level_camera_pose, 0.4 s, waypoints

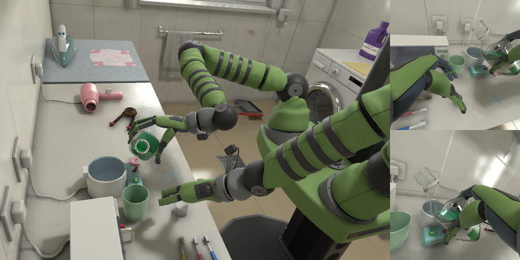R -57 580 713, -49 87 -10, -85 -45 26, 83, tips 14 -5 146, 22 92 145, 6 93 145. L 62 618 586, -19 81 55, 93 -4 37, 73, tips 15 3 145, 23 -85 144, 6 -85 143. Camera 704, 8 56 82, 99 -15 0
R486645428451587490415455526083t500500500i500500500m500500500 L515654397481581555593496537073t500500500i500500500m500500500

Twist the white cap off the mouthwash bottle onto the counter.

R486648430451587503415451519068t500520503i499475497m500488498 L510652390487581557569466564073m500499500
